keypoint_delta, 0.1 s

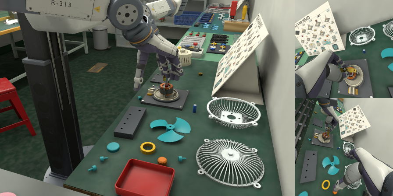R 18 266 586, 0 100 -1, 74 0 67, 96, tips 15 -12 123, 21 106 124, 4 106 125, -13 107 122, -28 104 102. L 74 345 841, 0 99 -17, -99 -2 -11, 4, tips 16 -32 125, 16 -59 126, 7 -44 67, -10 -42 60, -22 -40 54. Base. Camera 459, 0 48 88, 100 0 0

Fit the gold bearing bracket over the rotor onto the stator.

R500500500 L500506500504500501495500500t500493498i501507498m500500500r500500499l501500500 B500500500
